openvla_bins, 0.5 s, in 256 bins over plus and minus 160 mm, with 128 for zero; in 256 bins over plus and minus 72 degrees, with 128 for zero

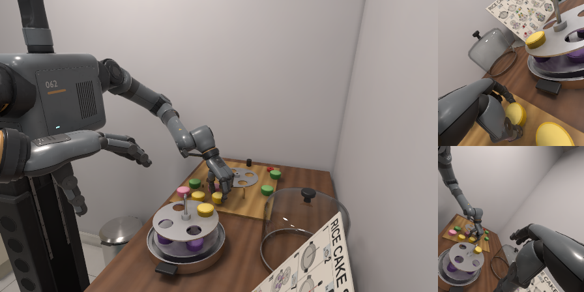R -186 58 440, 34 68 65, 61 -68 41, 96, tips 17 -13 122, 29 106 123, 6 107 125, -18 107 121. L 2 176 939, 0 94 35, -72 -24 65, 28, tips 16 -14 124, 26 -72 125, 6 -44 70, -13 -40 62. Base. Camera 544, 1 -94 -35

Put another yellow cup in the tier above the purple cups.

128 128 128 128 128 128 255 128 128 128 128 128 128 128 128 128 128 128 128 117 64 82 128 132 130 35 128 128 128 128 128 128 128 128 125 128 127 125 128 128 128
